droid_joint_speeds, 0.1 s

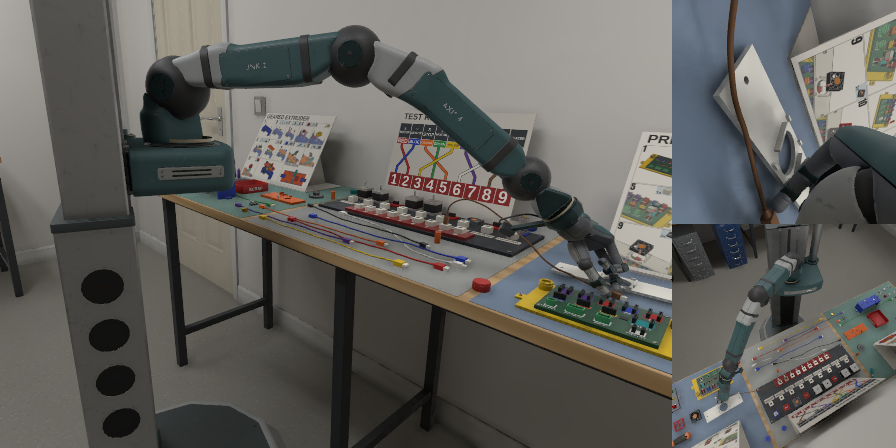R joints 40 74 54 2 -50, 663 -519 14, -2 -59 -81, 100 -3 0, 8, tips 15 30 125, 16 63 125, 6 43 74. Torso joints 641. Base. Camera -56 -866 297, 45 85 -27, 88 -46 3

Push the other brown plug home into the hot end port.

[0.00, 0.03, -0.04, 0.02, 0.00, 0.91, 0.000, 0.000, 0.000, 0.000, 0.000, 0.000, 0.000, 0.000, 0.000, -0.001, 0.000, 0.000, 0.00]
